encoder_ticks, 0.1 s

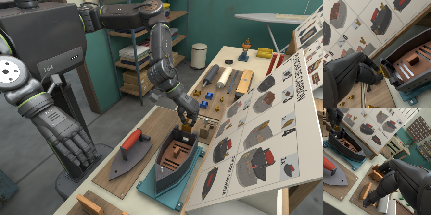R joints 122 70 -125 134 -121 65 -108, 454 -244 205, 0 0 -100, 100 -1 0, 81, tips 13 -10 103, 18 89 104, 3 90 105, -11 90 102, -24 88 86. L joints 96 18 -117 83 56 -55 86, 627 48 108, 3 0 -100, -100 -3 -3, 0, tips 13 -31 104, 14 -49 105, 6 -38 53, -8 -36 47, -18 -35 43. Torso joints 724. Base. Camera 773 -391 533, -39 69 -61, 88 47 -4
3437,2845,631,3575,670,2784,824,81,13,-10,103,18,89,104,3,90,105,-11,90,102,-24,88,86,3141,2252,717,2995,2686,1418,3026,0,13,-31,104,14,-49,105,6,-38,53,-8,-36,47,-18,-35,43,724,0,0,2048

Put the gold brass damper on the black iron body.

3437,2846,631,3575,670,2783,824,81,13,-10,103,18,89,104,3,90,105,-11,90,102,-24,88,86,3118,2245,712,2981,2665,1427,3039,0,16,-53,94,17,-29,96,6,-38,53,-8,-36,47,-18,-35,43,724,0,0,2048
